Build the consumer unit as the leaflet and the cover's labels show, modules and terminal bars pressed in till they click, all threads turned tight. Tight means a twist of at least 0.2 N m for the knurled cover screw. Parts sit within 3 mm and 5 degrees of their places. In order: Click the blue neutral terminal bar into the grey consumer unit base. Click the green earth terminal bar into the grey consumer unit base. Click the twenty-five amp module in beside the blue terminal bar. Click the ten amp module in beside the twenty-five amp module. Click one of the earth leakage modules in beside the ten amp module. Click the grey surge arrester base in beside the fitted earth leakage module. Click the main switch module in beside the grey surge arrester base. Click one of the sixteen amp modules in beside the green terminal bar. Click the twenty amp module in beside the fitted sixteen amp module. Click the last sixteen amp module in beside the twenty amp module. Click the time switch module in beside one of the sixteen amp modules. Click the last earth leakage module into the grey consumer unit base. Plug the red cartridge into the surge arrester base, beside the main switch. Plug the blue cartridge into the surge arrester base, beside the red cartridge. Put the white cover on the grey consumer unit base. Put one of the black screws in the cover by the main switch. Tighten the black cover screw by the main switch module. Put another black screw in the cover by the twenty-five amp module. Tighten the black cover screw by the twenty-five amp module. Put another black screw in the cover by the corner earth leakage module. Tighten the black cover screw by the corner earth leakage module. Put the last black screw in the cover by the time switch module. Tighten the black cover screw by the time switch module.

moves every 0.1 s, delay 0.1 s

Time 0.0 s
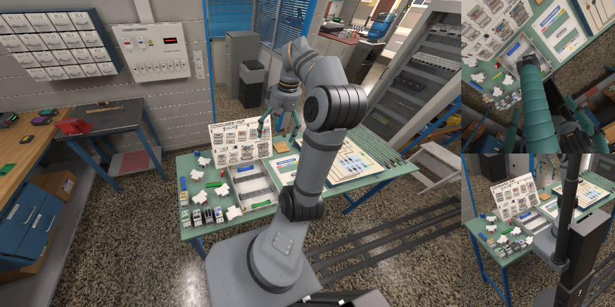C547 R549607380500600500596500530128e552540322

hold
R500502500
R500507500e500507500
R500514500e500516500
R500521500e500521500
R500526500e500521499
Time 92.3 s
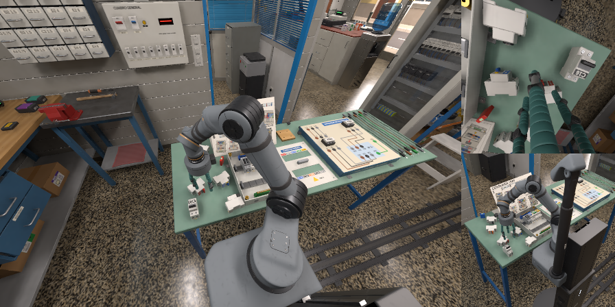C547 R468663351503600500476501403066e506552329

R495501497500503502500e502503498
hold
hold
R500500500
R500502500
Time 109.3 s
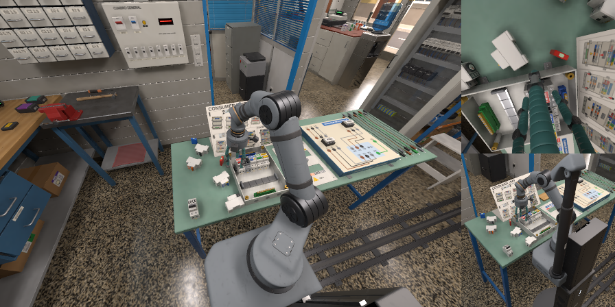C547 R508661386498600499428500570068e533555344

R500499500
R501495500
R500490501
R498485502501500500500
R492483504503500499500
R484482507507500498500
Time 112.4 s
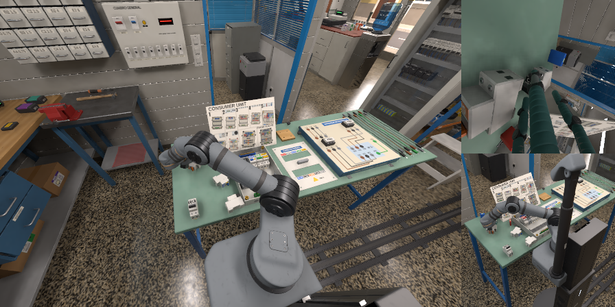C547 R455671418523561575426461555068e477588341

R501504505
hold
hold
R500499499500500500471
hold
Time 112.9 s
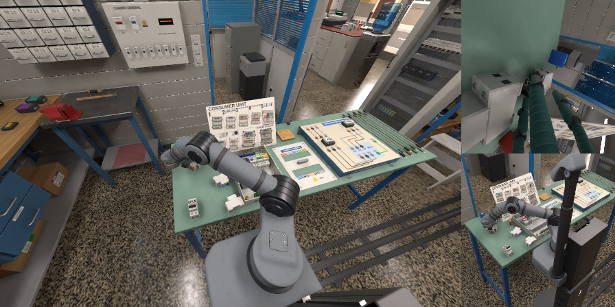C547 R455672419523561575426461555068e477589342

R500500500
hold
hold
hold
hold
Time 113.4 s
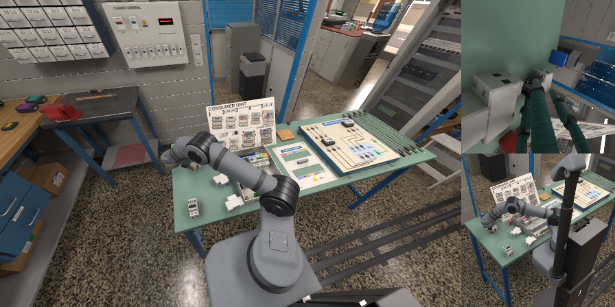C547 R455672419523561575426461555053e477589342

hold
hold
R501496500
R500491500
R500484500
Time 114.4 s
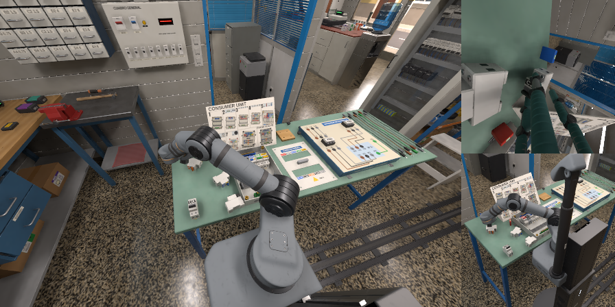C547 R455664419523562575426461555053e479583341

hold
hold
R501496496
R502491490500500501500
R505484483499501503500
R508478477498501504500
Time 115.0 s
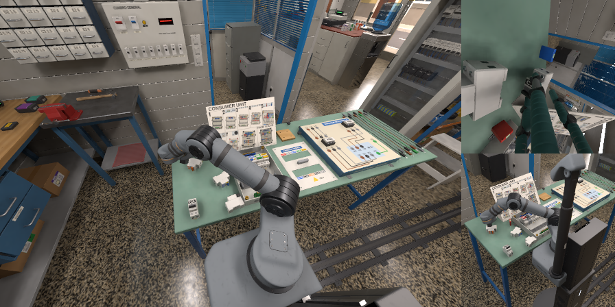C547 R456661416522562575426461555053e482579338

R512473470496502506500
R516471465494503508500
R522473464492505511500
R530478466490507514500
R537485470486508517500
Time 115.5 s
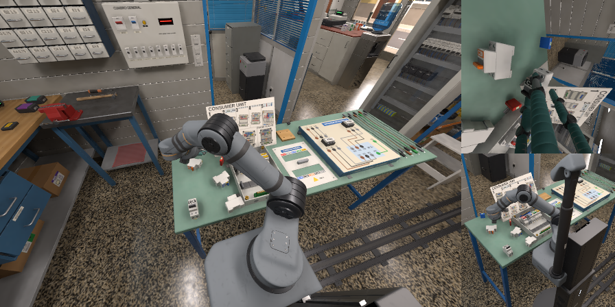C547 R464647399515572568436455562053e500559328

R544491472483509520500
R549497475481511522500
R551500477480512523500
R549501478480512523500
R548500479480512521500
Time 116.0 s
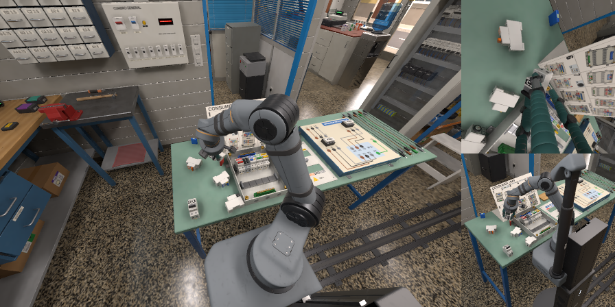C547 R488645385493591541467459585053e534545322

R549500480479512520500
R550499479477512520500
R551499479476512519500
R551498479475513518500
R547502481476512517500e537515514
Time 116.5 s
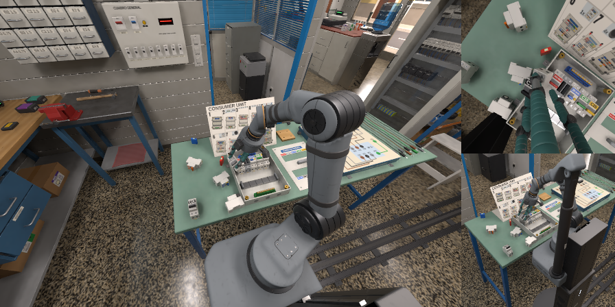C547 R514645373464593507498491600053e557544321

R543508483478511516500e536519519
R536516485482509513500
R528522489486507509500
R518526493490505505500
R510527496494503503500
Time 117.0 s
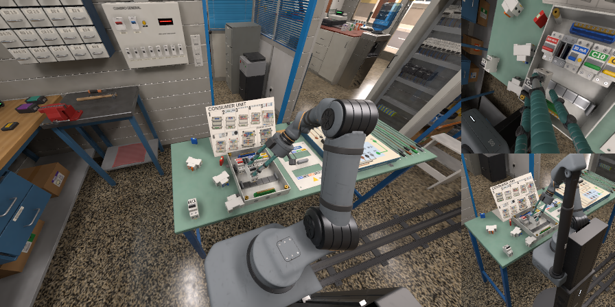C547 R533652364442580485513527596053e572555332

R505523498
R502517499
R500509499
hold
hold
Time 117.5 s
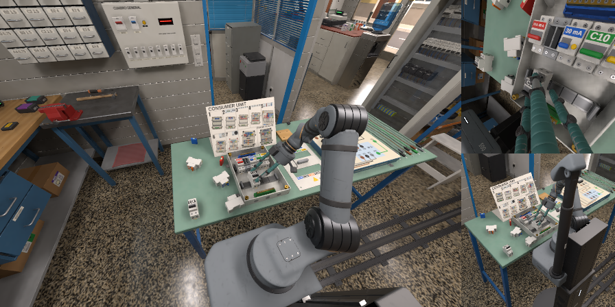C547 R535661363441579483514530594053e574560336

hold
R500500501499500501500
hold
R500502500498500501500
R500503499
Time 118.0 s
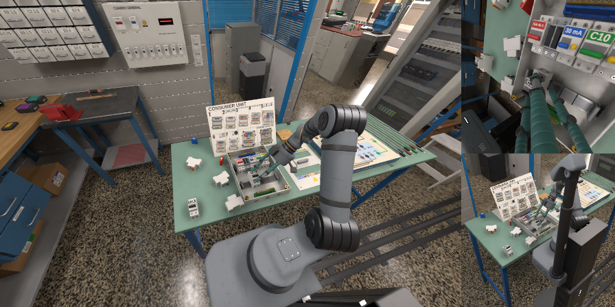C547 R535662363440578483514531594053e574560337

R500505500
R500505500
R500505500
R500505500
R500505500
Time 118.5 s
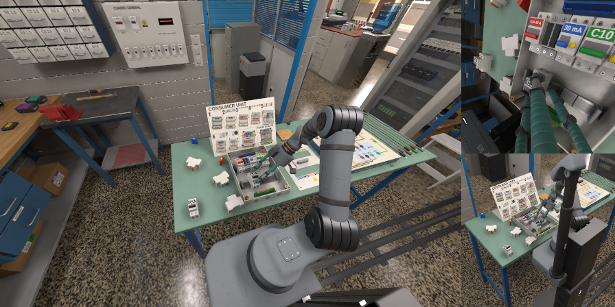C547 R535664363440578482513532594053e574562339

R500505500
R499506500
R499508500
R498509500
R498510500500500499500
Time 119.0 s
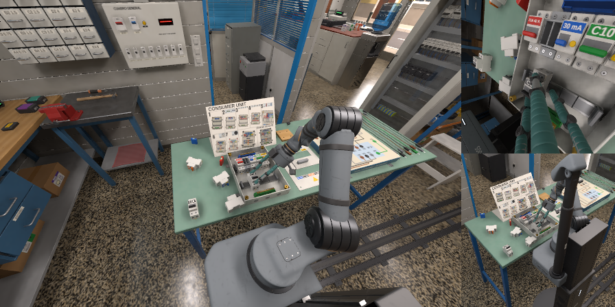C547 R535666364439577482513533594053e574563340

R497511500
R497512500
R498512500501500498500
R499500501500500500500
R500500501500500498500
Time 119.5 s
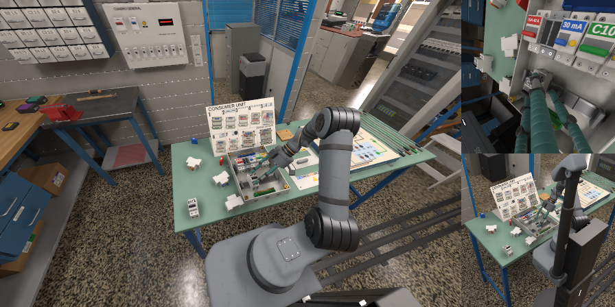C547 R534666364437576482513533593053e575564341

hold
hold
hold
hold
R501501501501500499500
R501500501501500498500
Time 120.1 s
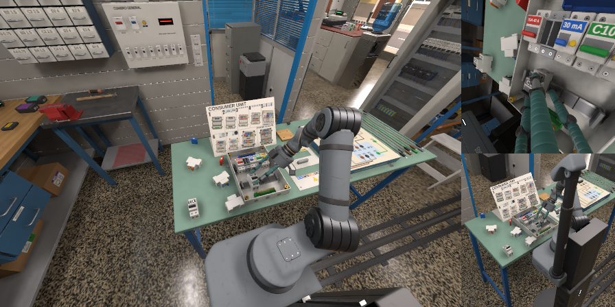C547 R534666363438576482513533593053e575564340

R501499501
R501498501
hold
hold
R500500500500500500500
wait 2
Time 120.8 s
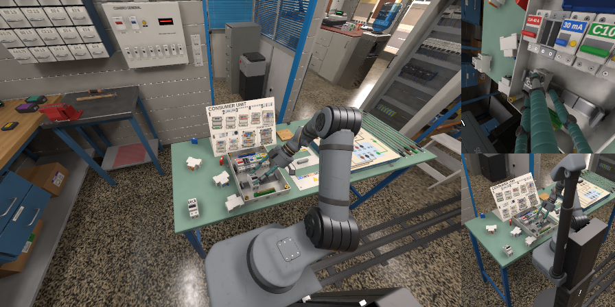C547 R534666363439577482514532594053e574563340

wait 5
R500500500500500500516
hold
hold
hold
hold
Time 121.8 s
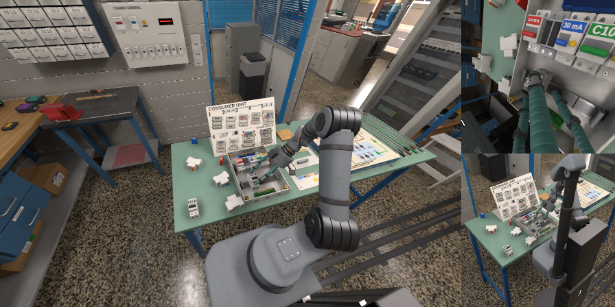C547 R534666363439577482514532594069e574563340

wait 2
R503497501
R505493502
R506488503501499499500
R505484503502499499500
R500479504505498497500
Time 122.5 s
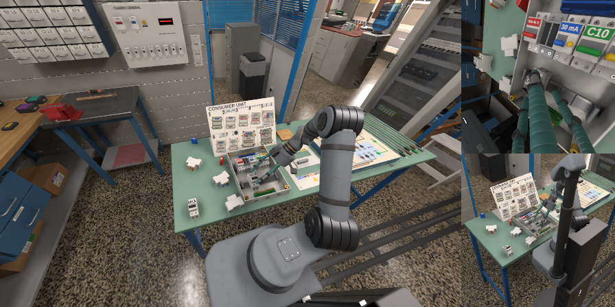C547 R536662364440578483513531594069e575560337

R494476505509497495508
R483475506513496493500
R472477507516494491500
R460482507519492488500
R452488508522491485500
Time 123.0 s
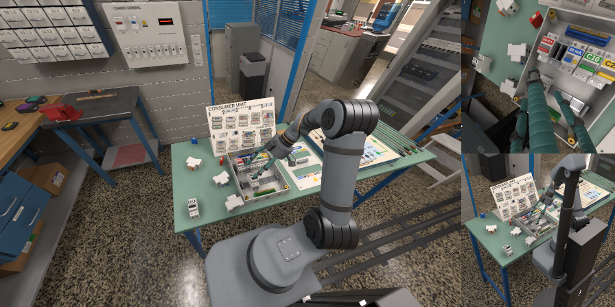C547 R528650368452587497509508599077e563547322

R448494508523491485500
R449497508522491485500
R454498508519492486500
R459499508516494487500
R462499507514494488500
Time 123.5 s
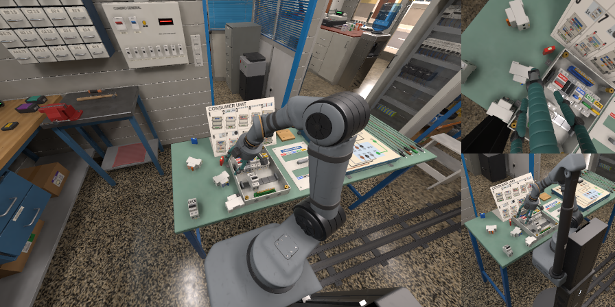C547 R503648372476594526489471595077e546542316

R461499506515494487500e466510501
R458499508517494485500
R454500508518493483500
R449502510519492481500
R447507511520492479500
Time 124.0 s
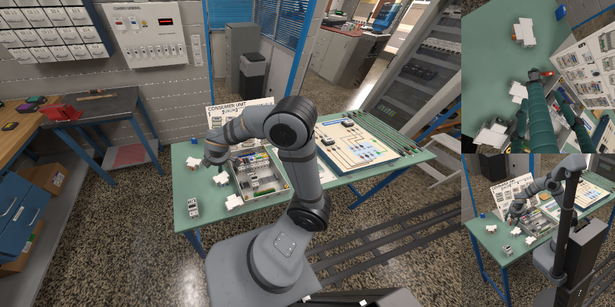C547 R479647375496587550465452581077e520549318

R448513509519493478500
R451519508518494478500
R456525507517495478500e423553496
R464528507515495480500
R473527505512496484500
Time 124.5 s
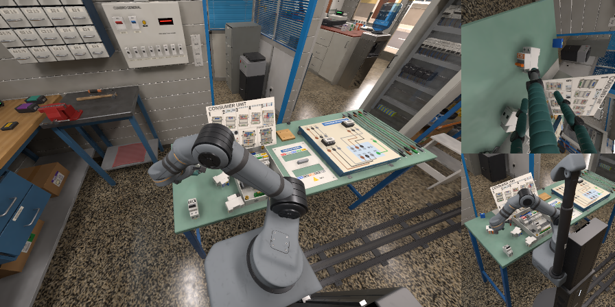C547 R453657380519564574435451559077e480573317

R480523504509497487500
R487517503507499491500
R492511502504499495500
R497505501502499498500
hold
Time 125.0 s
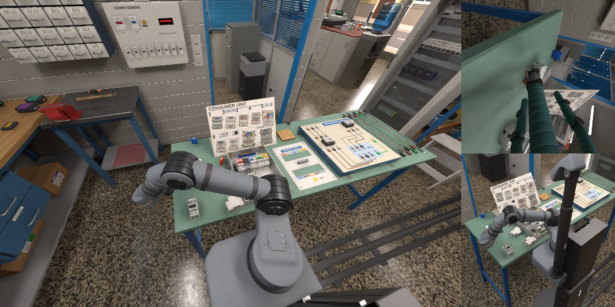C547 R444666381526550583425457550077e466586316

hold
hold
R501502504
R502504508
R503507513499501499500
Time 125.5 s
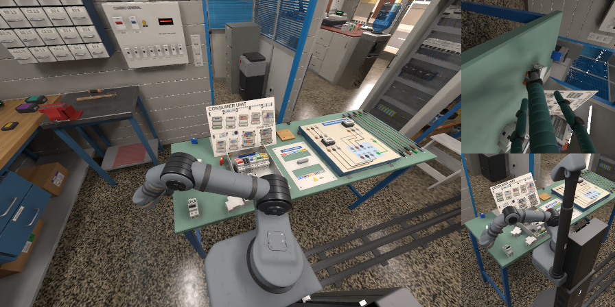C547 R444666382526549583424457549077e465587317

R504510515
R504510516
R504509514
R503506511
R502504507
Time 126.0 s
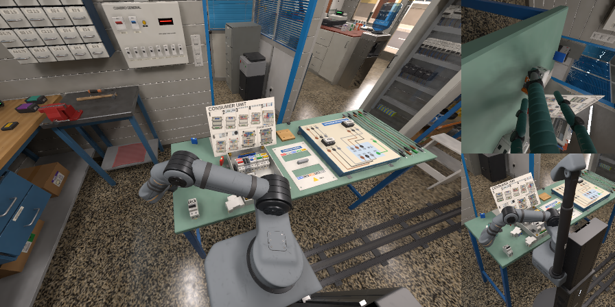C547 R446671390527550582425458550077e465591322

hold
hold
R500500500500500500463
R500500500
hold
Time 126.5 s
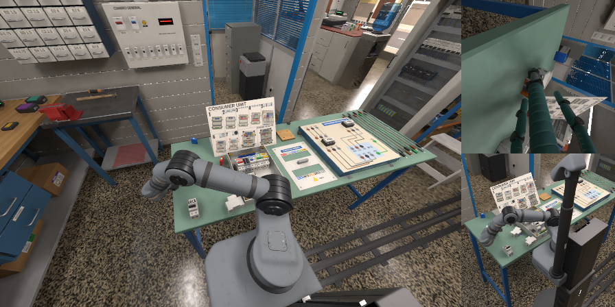C547 R446672391527550582425458550073e465591323

hold
hold
hold
hold
hold
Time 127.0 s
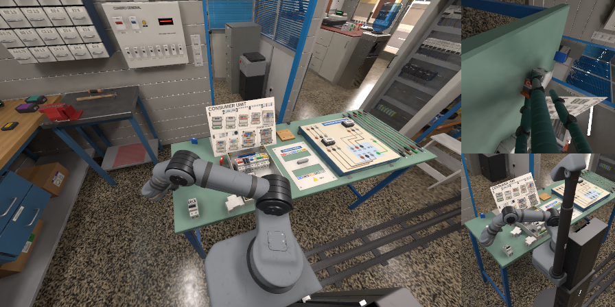C547 R446672391527550582425458550053e465591323

hold
hold
R500499500
R500496500
R500491500
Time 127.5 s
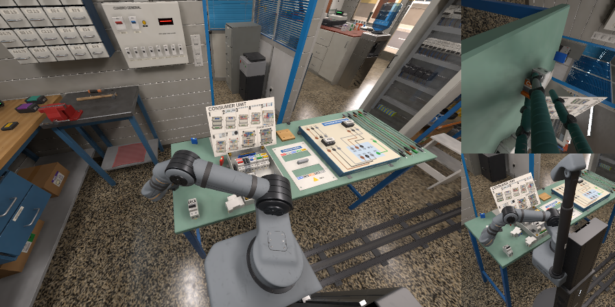C547 R446672391527550582425458550053e466591323

R500485500
R500481500
R500483499
R500488499
R500494500
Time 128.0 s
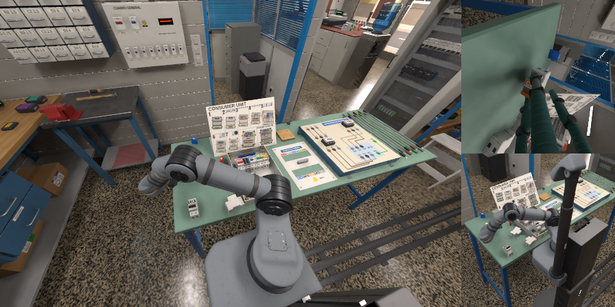C547 R446664391527550582425458550053e467586322

R500497500
hold
hold
R504495499499500502500
R509490498498501504500
R517483497496502507500
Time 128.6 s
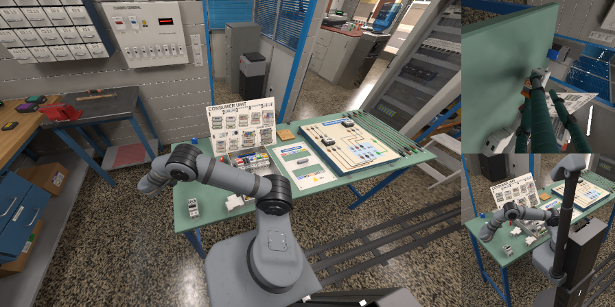C547 R447662391526551582425457550053e469583322

R523476495493503510500
R530468493490505514500
R537463492489506516500
R543463491488507518500
R547467490486508519500
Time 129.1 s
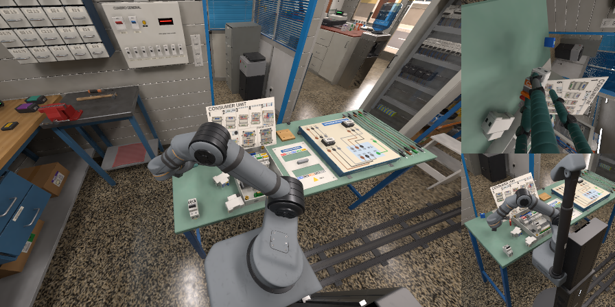C547 R462647387517568571441449563053e499558321

R551475489485508519500
R554482488484509518500
R558490487482510518500
R560496486481510518500
R561499486481511518500
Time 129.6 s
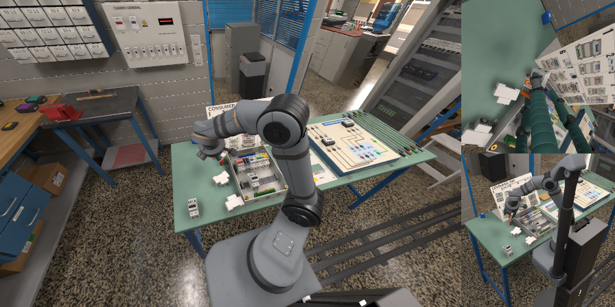C547 R491637380498589546470455584053e538542315

R562500486481511517500
R561500487480511516500
R561500487480511516500
R560500487479511515500
R559500487479511514500
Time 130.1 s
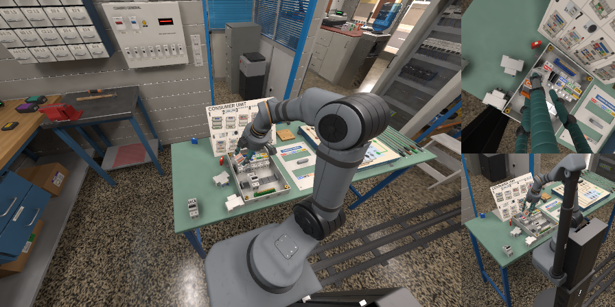C547 R523637372475596515500484599053e560541311

R552504489481511512500
R544511491483509510500
R532519492486507508500e524518526
R522526495489506506500
R510532497492504504500
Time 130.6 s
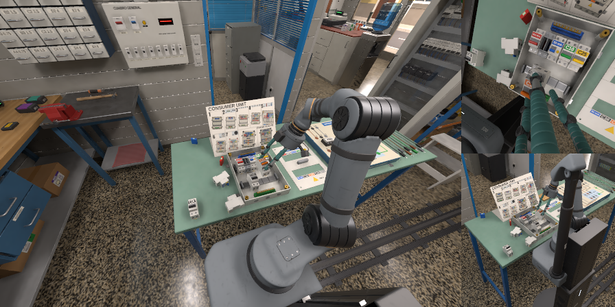C547 R546643366456589491516517597053e573549323

R501535500495502502500
R496533501497501501500
R496527501498501500500
R497518500499501500500
R498511499
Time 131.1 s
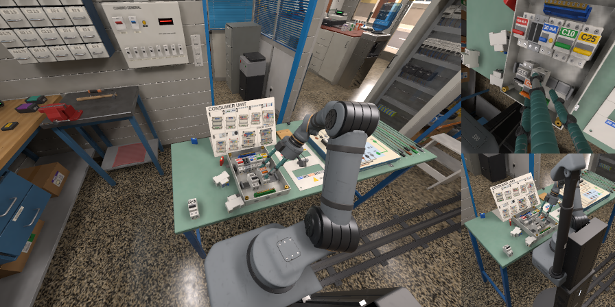C547 R546660366452587486518526595053e575557333

R499505499
R500501500
hold
hold
hold
R498500500499500501500
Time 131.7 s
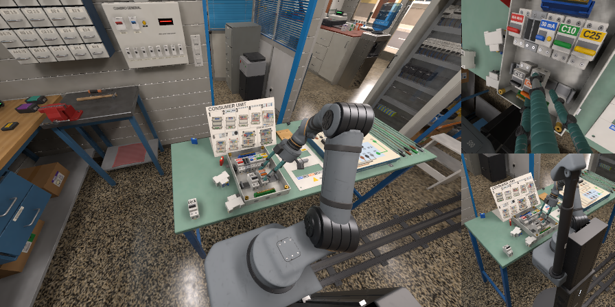C547 R546662366452587486519525595053e575557334

R497500500
R496501499499500500500
R495501499499500500500
R496502499
R498504500
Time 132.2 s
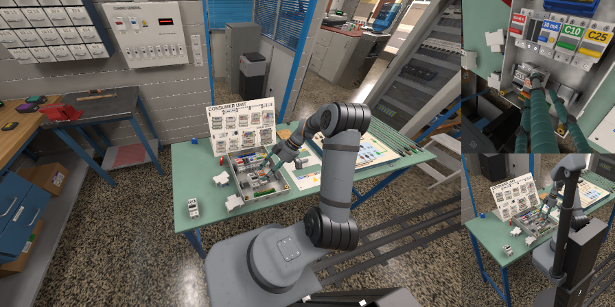C547 R544662366452586485518527594053e574558335

R500505499
R500505499
R500505500
R500505500
R500506500
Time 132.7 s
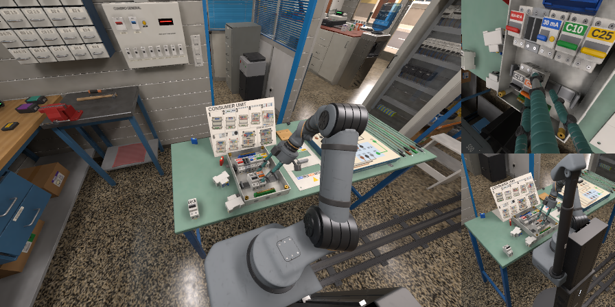C547 R544665366452586484518527594053e574559337

R500507500
R499508500
R499509500
R499509500
R498510500
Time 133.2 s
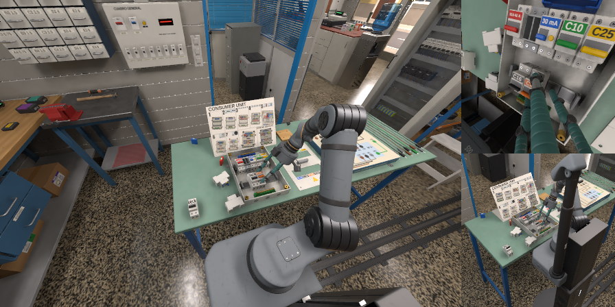C547 R543666366451586485518528594053e574560338

R498512500
R498513499
R500500501500500499500
hold
hold
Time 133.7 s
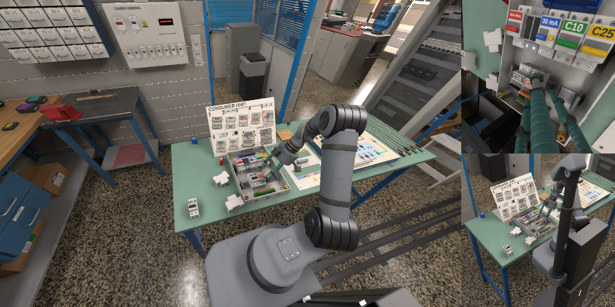C547 R544666365450585485518528594053e575560337

hold
hold
hold
R501499501500500498500
R501498501
hold
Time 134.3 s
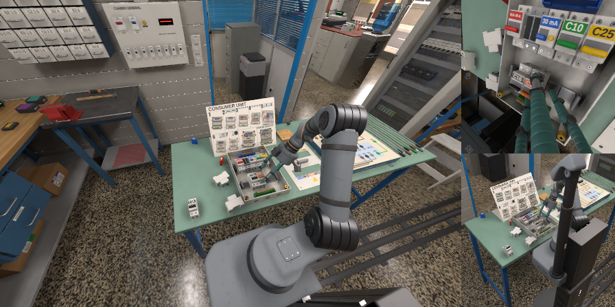C547 R544666366451586485518528594053e574560337

hold
R500500500500500500500
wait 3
R500500500500500500516
hold
hold
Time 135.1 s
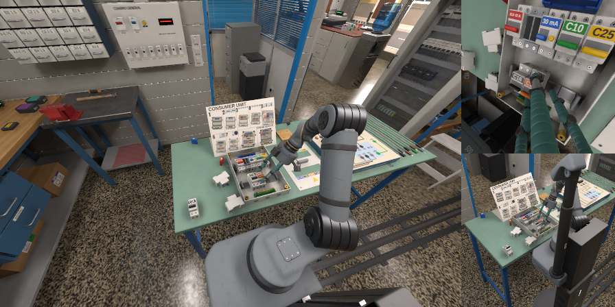C547 R543666366451586485519527594056e574560337

hold
hold
hold
R501499500
R503496501
R505491502500500499500
